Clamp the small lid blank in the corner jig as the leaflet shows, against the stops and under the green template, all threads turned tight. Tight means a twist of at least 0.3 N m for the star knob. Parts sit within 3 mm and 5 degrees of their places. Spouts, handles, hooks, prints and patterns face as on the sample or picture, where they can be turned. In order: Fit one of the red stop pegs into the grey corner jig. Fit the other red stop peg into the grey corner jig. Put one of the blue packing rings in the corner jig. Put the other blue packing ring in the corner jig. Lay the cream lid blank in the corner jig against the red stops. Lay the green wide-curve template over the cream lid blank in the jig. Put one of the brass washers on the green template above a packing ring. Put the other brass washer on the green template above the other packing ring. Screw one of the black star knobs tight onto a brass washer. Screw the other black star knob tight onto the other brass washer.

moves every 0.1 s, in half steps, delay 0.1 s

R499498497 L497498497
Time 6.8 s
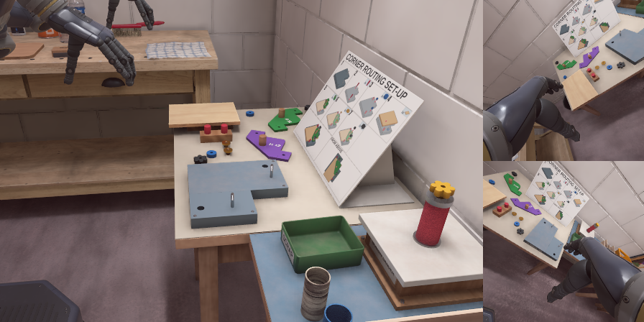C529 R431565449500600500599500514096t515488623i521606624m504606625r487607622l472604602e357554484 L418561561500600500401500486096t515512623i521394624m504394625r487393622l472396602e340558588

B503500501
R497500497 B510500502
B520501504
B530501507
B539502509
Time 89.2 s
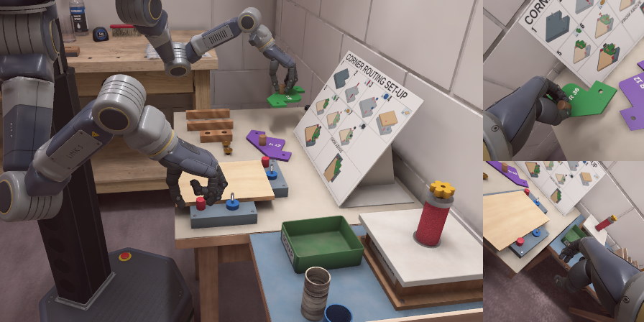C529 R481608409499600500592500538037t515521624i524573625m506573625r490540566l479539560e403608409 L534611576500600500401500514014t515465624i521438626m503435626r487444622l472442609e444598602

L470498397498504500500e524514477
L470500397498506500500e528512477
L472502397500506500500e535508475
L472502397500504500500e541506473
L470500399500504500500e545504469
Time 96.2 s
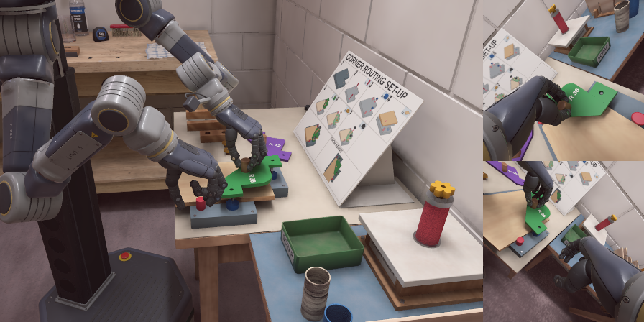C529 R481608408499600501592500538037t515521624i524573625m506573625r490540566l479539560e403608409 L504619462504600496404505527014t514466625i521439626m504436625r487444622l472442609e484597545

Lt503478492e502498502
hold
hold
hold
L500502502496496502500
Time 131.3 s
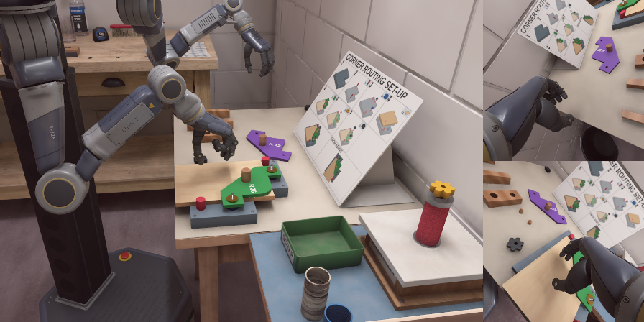C529 R483622477500600500585500552050t515514624i524579625m506579626r490541566l478539559e410617429 L514606601500600500419500559037t515479624i521427625m504427625r487427622l472425609e432596606

R462508587500478500500
R464510585500478500500
R466514579500480500500
R475520555502486500500
R487522528502492500500
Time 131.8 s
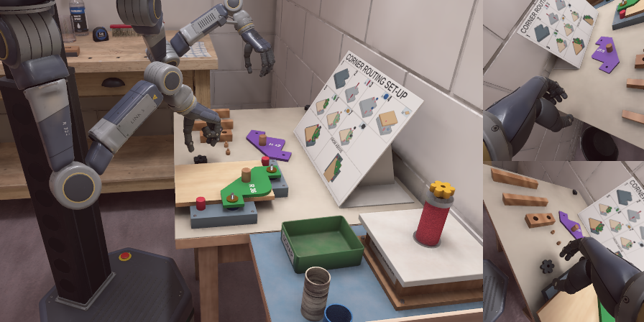C529 R474626500500600499573501569050t515514624i524579625m506579626r490541566l478539559e415616431 L514606601500600500419500559037t515479624i521427625m504427625r487427622l472425609e432596606

R492514510
R496504502
hold
hold
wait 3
R498500496
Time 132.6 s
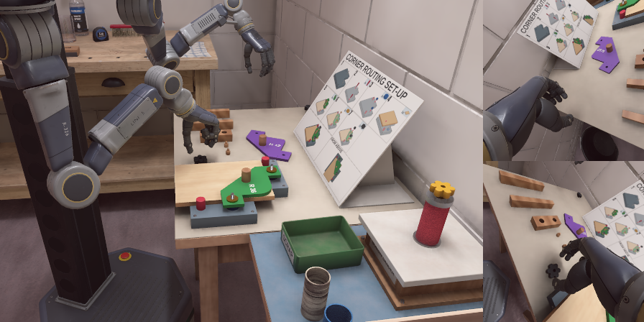C529 R473628503499600500571500570050t515514624i524579625m506579626r490541566l478539559e414617433 L514606601500600500419501559037t515479624i521427625m504427625r487427622l472425609e432596606

hold
hold
hold
R498520498
R498540498
R498544500
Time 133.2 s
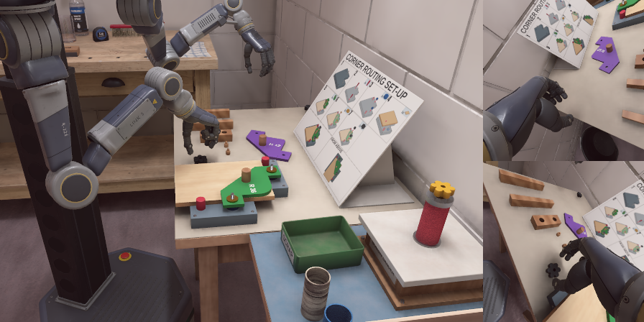C529 R473630502499600500571500570050t515514624i524579625m506579626r490541566l478539559e411618433 L514606601500600500419500559037t515479624i521427625m504427625r487427622l472425609e432596606

R498538500500500498500
R498522498
R498506498
hold
hold
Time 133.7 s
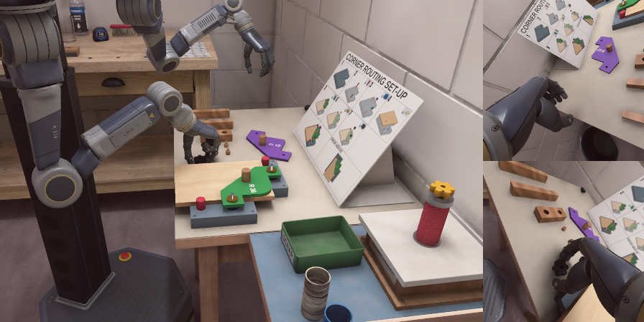C529 R474638502500600500571500570050t515514624i524579625m506579626r490541566l478539559e402620439 L514606601500600500419501559037t515479624i521427625m504427625r487427622l472425609e432596606

hold
R496500498500498500500t500505500i500495500m500494500e506498492
R496500498500496500500
Rt500505500i500495500m500494500
R498498500500502500500t500504500i500495500m500494500
Rt500504500i500495500m500494500
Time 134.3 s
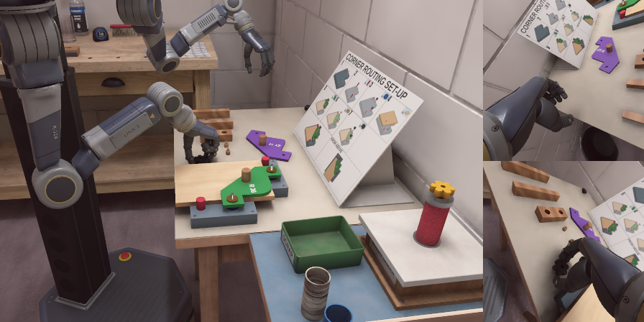C529 R473638502500600500570500571040t515519624i524574625m506573626r490541566l478539559e403620438 L514606601500600500419500559037t515479624i521427625m504427625r487427622l472425609e432596606

R498498498500502500500t500504500i500495500m500494500
R498500498t499500500i500495500m500499499
Ri500495500
Rt500505499i500499500m500497499
Rt501512498i499498499m500494499r500500498l501500499
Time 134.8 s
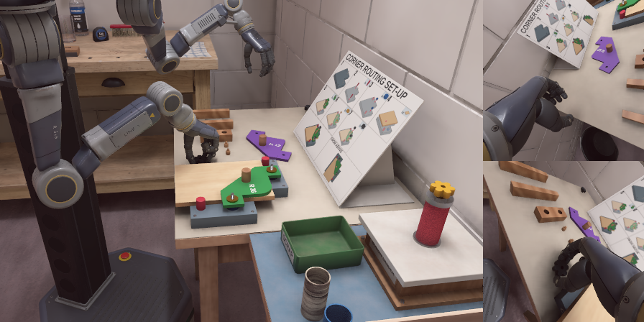C529 R473638502500600500572500570034t515520625i524568626m506569625r490541566l478539559e403620438 L514606601500600500419501559037t515479624i521427625m504427625r487427622l472425609e432596606

Rt502511498r500500497l501500497
Rt501511498i499496499
Rt501511498i499495499m500494498r500500497l501500497
R498496498r500500497
R502480496l500500498
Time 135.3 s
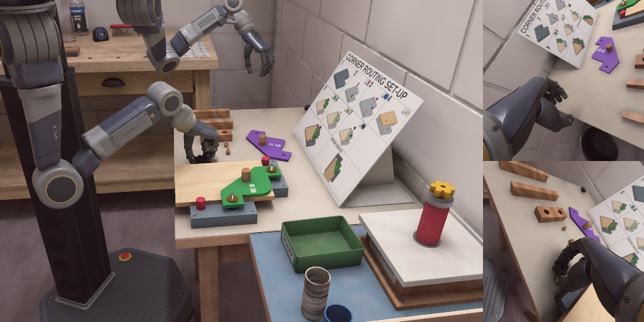C529 R473638502500600500571500570031t515522624i524568625m506568626r490540563l479539556e403620438 L514606601500600500419501559037t515479624i521427625m504427625r487427622l472425609e432596606

R510462492t501511498r500500497l500500498
R536456477500492500500t501512498l500500498
R563458463500486500500m500493498r500501497l500501498
R579460454502484500500t501513498i499494499
R583462450502482500500t501514497i499493498m500492497r500501498l500501499
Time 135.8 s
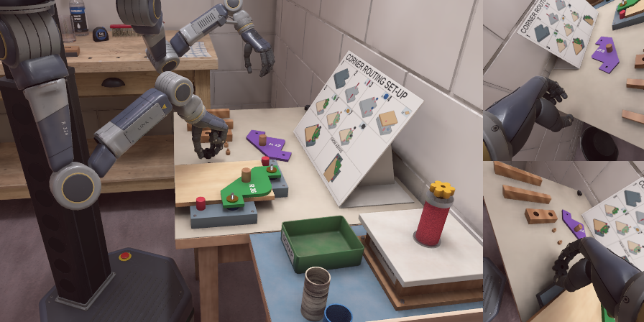C529 R482629498500600499568501574031t516522624i524569625m506568625r490540559l479540553e418615428 L514606601500600500419501559037t515479624i521427625m504427625r487427622l472425609e432596606

R583462450500482500500l500501499
R581462452500482500500r499501499
R583464450502482498500r499501499l500501499e563444471
R583466450502482498500
R581470450500484500500
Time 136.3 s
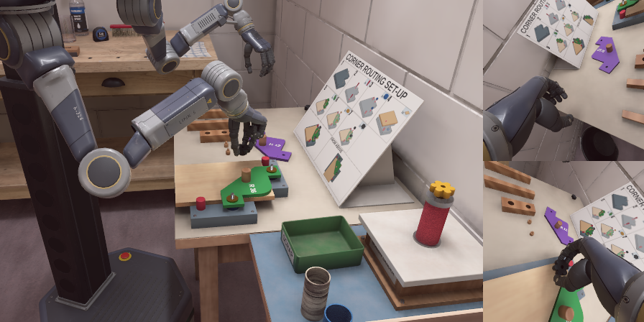C529 R505619484500600500554500584030t516522625i524568625m506567625r490542557l478541551e438601419 L514606601500600500419501559037t515479624i521427625m504427625r487427622l472425609e432596606

R575480454500484500500
R547506471
R516528488500496498500
R500524496
hold
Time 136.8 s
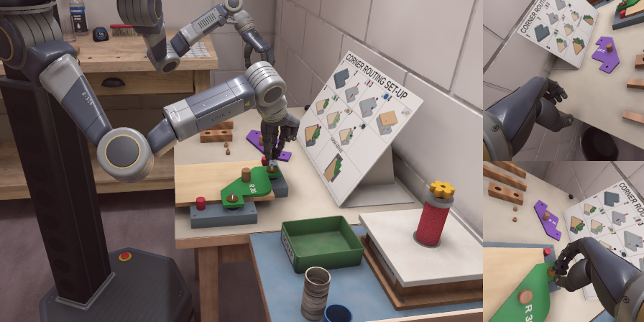C529 R521618475500600500544500590030t516522624i524568625m506567625r490542556l478542551e448592418 L514606601500600500419500559037t515479624i521427625m504427625r487427622l472425609e432596606

hold
hold
hold
R498506500
R498512500
R498512498
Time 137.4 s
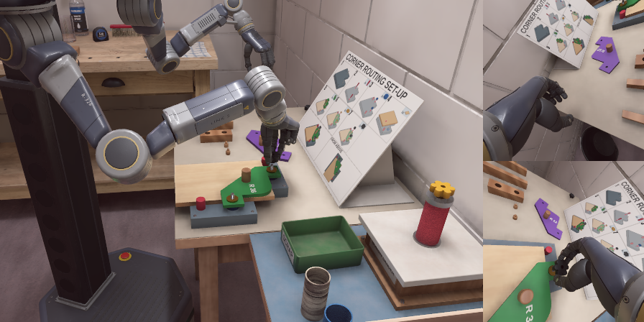C529 R521620475500600500544500590030t516522624i524568625m506567625r490542556l478542551e447592418 L514606601500600500419500559037t515479624i521427625m504427625r487427622l472425609e432596606

R498508498
R498508498
R498508500
hold
hold
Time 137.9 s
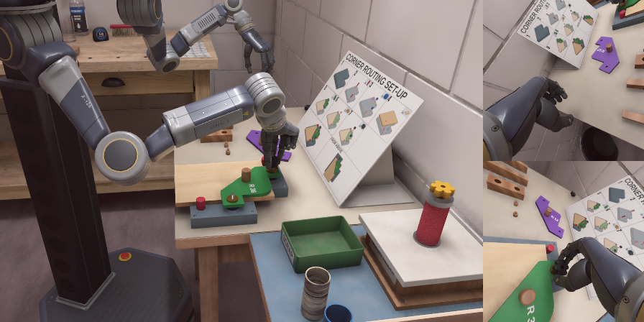C529 R522623475500600500544500590030t516522624i524568625m506567625r490542556l478542551e446594419 L514606601500600500419500559037t515479624i521427625m504427625r487427622l472425609e432596606

hold
R498504498
R498510498500506500500
R498508498500532500500
R498506498500560500500
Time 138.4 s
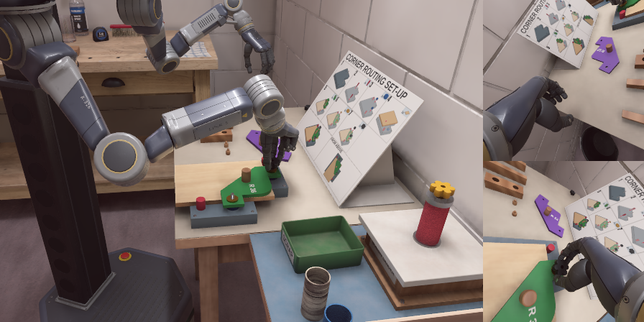C529 R521624475500600500545500589030t516522624i524568625m506566625r490542556l478542551e446594419 L514606601500600500419501559037t515479624i521427625m504427625r487427622l472425609e432596606

R498506498500582500500
R498504498500596500500t500515497r500501499
R498504498500594500500e485524524
R498504500500582498500
R498504498500550498500
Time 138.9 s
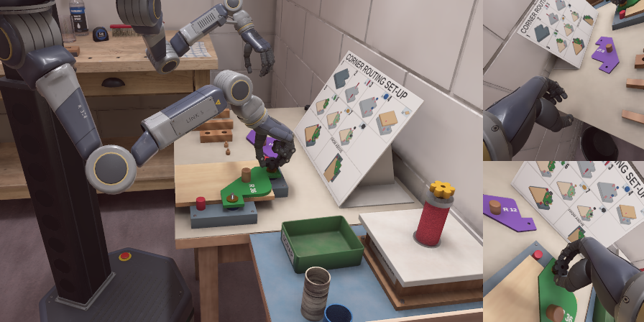C529 R521624475500600500596500528030t515522624i524568625m506566625r490543556l478542551e439602422 L514606601500600500419501559037t515479624i521427625m504427625r487427622l472425609e432596606

R498504498500518500500
hold
hold
hold
R500504498500498500500t501507499i499497500m500497499
R500504500500496500500t500499500i500499500m500499500
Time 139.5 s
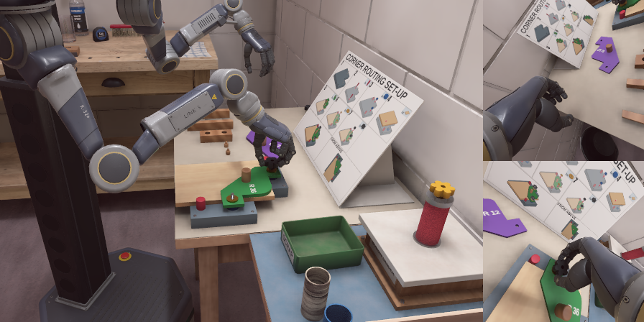C529 R521624475500600500599500514030t514522624i524568625m506566625r490543556l478542551e439603425 L514606601500600500419501559037t515479624i521427625m504427625r487427622l472425609e432596606

Rt500499500i500502500m500502500
R498504498500502500500t500498500i500503500m500503500
Rt500497500i500505500m500505500
R500500504500502500500t500493500i500509500m500511501r500499502l500499501
R516498522500502500500t501493500i500509500m501511501r500497503l501497503
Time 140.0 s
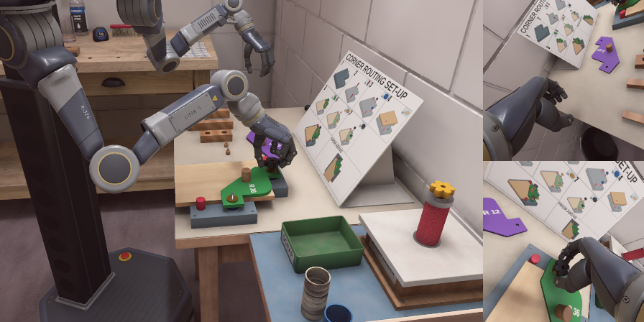C529 R522625475500600500599500515038t514518625i524572625m505570625r490543556l478542551e439603425 L514606601500600500419500559037t515479624i521427625m504427625r487427622l472425609e432596606

R533498535t501496500r500498506l501498505
R543498531500498500500r500499504
R546498515500494498500t501502500l500500502
R542498487500492498500t499505500r500500502l500500503
R531498465500490498500r500500502
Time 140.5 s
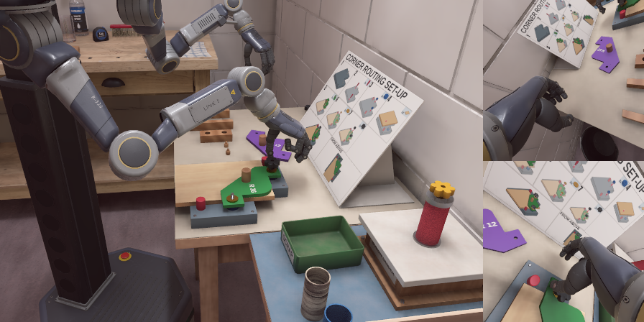C529 R532625482500600500599500517055t518510625i524580625m506580626r490540561l478539556e447598430 L514606601500600500419501559037t515479624i521427625m504427625r487427622l472425609e432596606

R509500452500490498500t495504499r500500502l500500503
R485502448500492500500t494500499r500500502
R461502465500492500500t494495500r500500502l501500501e469516473
R450502487500490500500t496493500r500500502l501500501
R452500513500490500500t499492500
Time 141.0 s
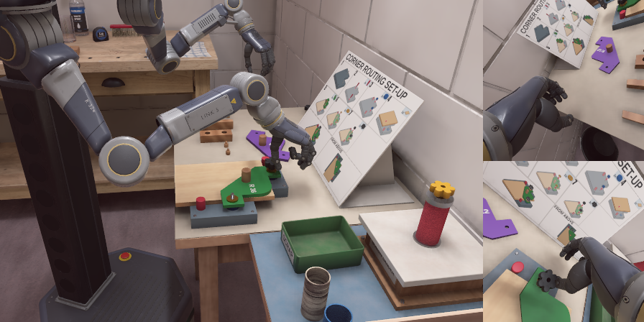C529 R530625472500600500597500525046t512519624i524580625m506580626r490540565l479539559e445598424 L514606601500600500419500559037t515479624i521427625m504427625r487427622l472425609e432596606

R463500533500492500500t502493500
R485500546500492500500t503495501
R505500548500492500500t505498501
R527498533500492500500t505502501
R540498513502492500500t504505500
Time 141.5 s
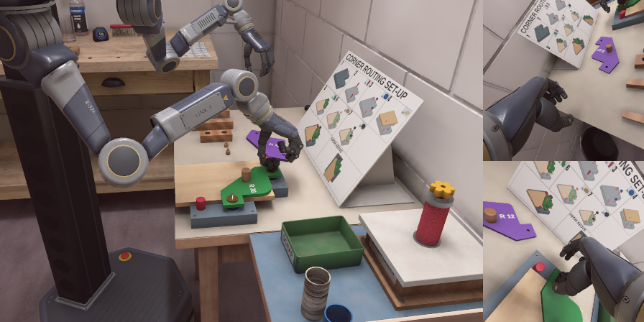C529 R526625482500600500594500533058t513507624i524580625m506580626r490540566l479539560e443600426 L514606601500600500419501559037t515479624i521427625m504427625r487427622l472425609e432596606

R542498489502492500500t502507500
R535498467500492498500t498508500
R513500452500492498500t495505500
R489502446500492500500t493501500
R465504461500492500500t493495500e471514471
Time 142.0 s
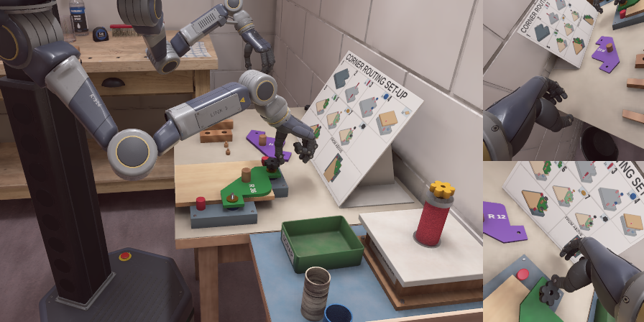C529 R534625478500600500592500540043t519522624i524580625m506580626r490540566l479539560e448596426 L514606601500600500419500559037t515479624i521427625m504427625r487427622l472425609e432596606

R450502481500490500500t495491500
R448502509500490500500t499490501
R457502531500492500500t502491501
R479500544500492500500t504494501
R503500548500492500500t506498500
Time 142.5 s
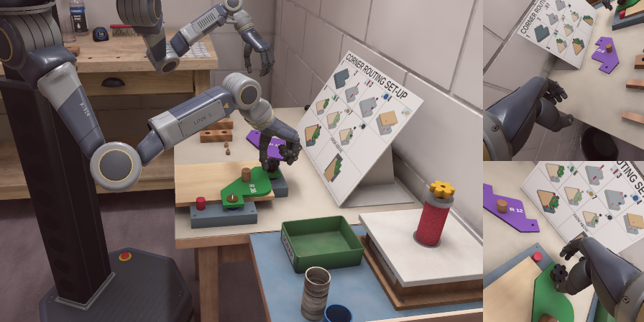C529 R524625478500600500588500547055t510510624i524580625m506580626r490540566l479539560e441600422 L514605601500600500419501559037t515479624i521427625m504427625r487427622l472425609e432596606

R525500535500492500500t506502500
R538498517500492500500t504505500
R540498491500492500500t501507500
R535498467500492500500t497508500
R515500452500492498500t494505500
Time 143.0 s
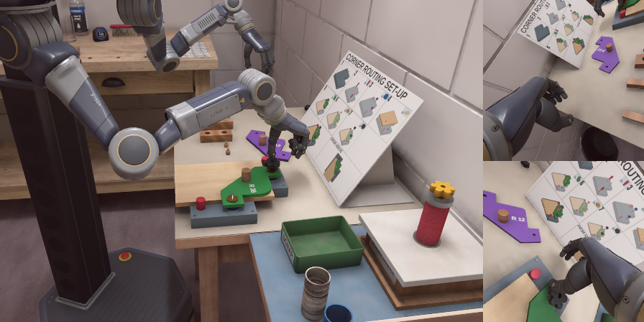C529 R532625484499600500584501554052t522513624i524580625m506580626r490540566l479539560e449595426 L514606601500600500419501559037t515479624i521427625m504427625r487427622l472425609e432596606

R491502446500490498500t492500500
R465504459500490500500t493494500
R450502477500490500500t496491500
R448502505500490500500t500491500
R457502529500492500500t502493500e486510498
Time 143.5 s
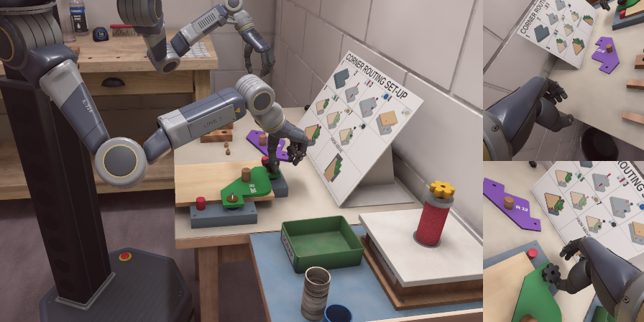C529 R527625475501600500579500561049t511516624i524580625m506580626r490540566l479539560e444597422 L514606601500600500419500559037t515479624i521427625m504427625r487427622l472425609e432596606

R477500543500492502500t504496500
R499500548500492502500t505500501
R523500538502492500500t505503501
R538498519502492500500t503506501
R542498493500492498500t500508500
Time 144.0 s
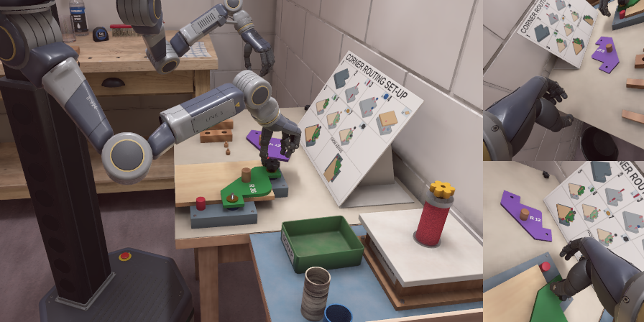C529 R526626486499600500574500567059t519506624i524580625m506580626r490540566l479539560e446597424 L514606601500600500419501559037t515479624i521427625m504427625r487427622l472425609e432596606

R535500469500492498500t496508500
R517500452500492498500t493504500
R495502446500492500500t492498500
R469502457500490500500t494493500
R451502473500490500500t498491500
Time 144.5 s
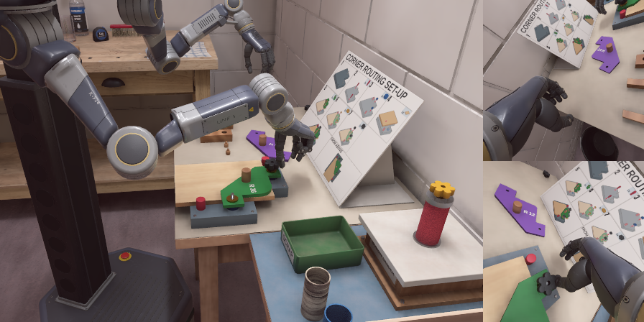C529 R531626479500600500569500572044t513521624i524580625m506580626r490540566l479539560e449593424 L514606601500600500419500559037t515479624i521427625m504427625r487427622l472425609e432596606

R448502501500492500500t502491500
R455500525500492500500t504493500
R475500541500492500500t505496500e504500506
R495500546500492502500t506500501
R519500536500492500500t505504501
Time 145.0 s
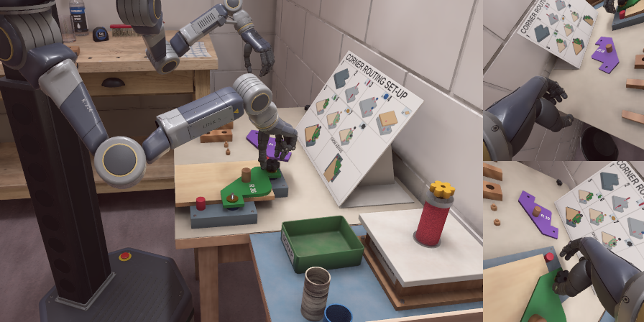C529 R522626483500600500563500578059t513506624i524580625m506580626r490540566l479539560e444597422 L514606601500600500419501559037t515479624i521427625m504427625r487427622l472425609e432596606

R535498523500492500500t503507501
R526498509t499511500
Rt494514500
Rt492515500
Rt491515499
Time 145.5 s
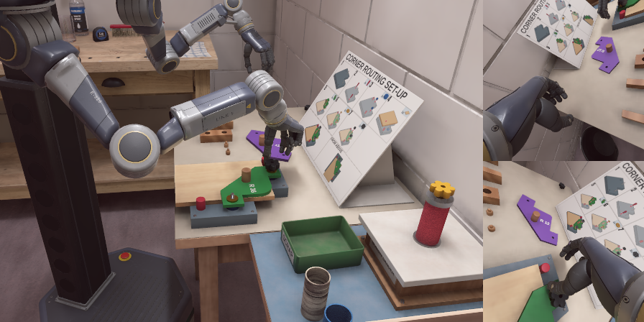C529 R526626488499600500559501580059t522506624i524580625m506580626r490540566l479539560e450593425 L514606601500600500419501559037t515479624i521427625m504427625r487427622l472425609e432596606

R502498498t490515499
R488498504t489512499
R474500511t491505499
R496500510t499496500
R536498501t503492501
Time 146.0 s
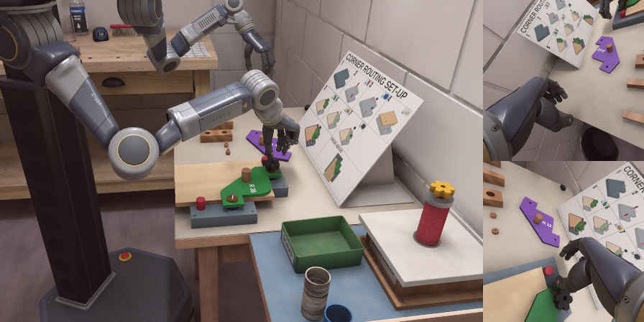C529 R524626490500600500559500581043t511522623i524580625m506580626r490540566l479539560e449595425 L514606601500600500419500559037t515479624i521427625m504427625r487427622l472425609e432596606

R554498483t504492501
R547498463
R523498445
R499498436
R475498443e471512465
